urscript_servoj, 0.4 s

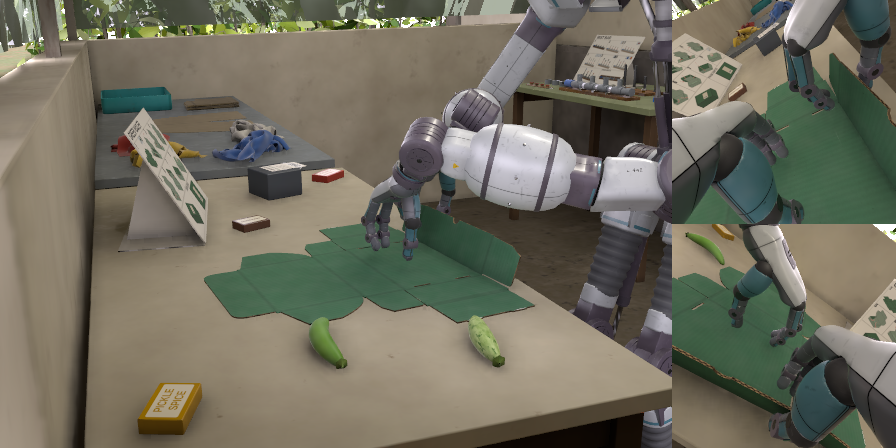R joints 17 41 -39 130 1 -82 59, 490 -161 841, 5 0 -100, 99 -12 5, 35, tips 21 30 153, 30 85 155, 6 85 155. L joints 46 17 -46 89 60 -72 -42, 621 -89 822, 0 -2 -100, -10 99 -2, 62, tips 22 -17 153, 30 -99 155, 6 -99 154. Torso joints 546. Base. Camera 1383 1118 1285, -44 -85 -28, -88 47 -3
servoj([0.3001, 0.7131, -0.6801, 2.2669, 0.0153, -1.4281, 1.0344]) # right
rq_move(181) # right
set_thumb([0.021, 0.030, 0.153]) # right
set_index([0.030, 0.085, 0.155]) # right
set_middle([0.006, 0.085, 0.155]) # right
servoj([0.7965, 0.2890, -0.8032, 1.5484, 1.0434, -1.2592, -0.7268]) # left
rq_move(123) # left
set_thumb([0.022, -0.017, 0.153]) # left
set_index([0.030, -0.099, 0.155]) # left
set_middle([0.006, -0.099, 0.154]) # left
set_torso([0.546])
set_base([0.000, 0.000, 0.0000])

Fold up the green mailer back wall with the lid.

servoj([0.3235, 0.7316, -0.6439, 2.3395, 0.0268, -1.4719, 1.0172]) # right
rq_move(180) # right
set_middle([0.006, 0.086, 0.155]) # right
servoj([0.8056, 0.2943, -0.7989, 1.5747, 1.0470, -1.2798, -0.7045]) # left
set_thumb([0.021, -0.017, 0.153]) # left
set_index([0.030, -0.098, 0.155]) # left
set_middle([0.006, -0.100, 0.154]) # left
set_base([0.000, 0.000, -0.0001])
